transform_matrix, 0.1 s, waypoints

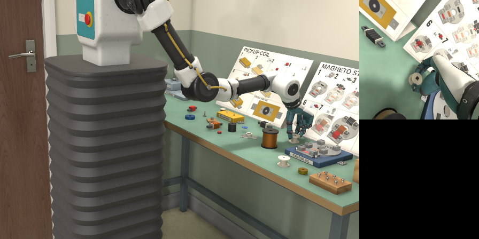R 586 -295 31, 0 0 -100, 99 13 0, 33, tips 15 20 124, 24 68 125, 6 69 125, -10 40 66, -21 39 60. Base. Camera -695 -1421 569, 54 79 -29, 83 -55 3
matrix: -0.132 0.991 0.000 0.586 0.991 0.132 -0.002 -0.295 -0.002 -0.001 -1.000 0.031; gripper: 0.033; thumb: 0.015 0.020 0.124; index: 0.024 0.068 0.125; middle: 0.006 0.069 0.125; ring: -0.010 0.040 0.066; little: -0.021 0.039 0.060
base: 0.000 0.000 0.000

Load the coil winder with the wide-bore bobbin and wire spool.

matrix: -0.121 0.993 -0.008 0.585 0.993 0.121 0.000 -0.295 0.001 -0.008 -1.000 0.031; gripper: 0.017; thumb: 0.016 0.033 0.123; index: 0.023 0.064 0.125; middle: 0.006 0.066 0.124; ring: -0.010 0.040 0.063; little: -0.021 0.039 0.058
base: 0.000 0.000 0.001
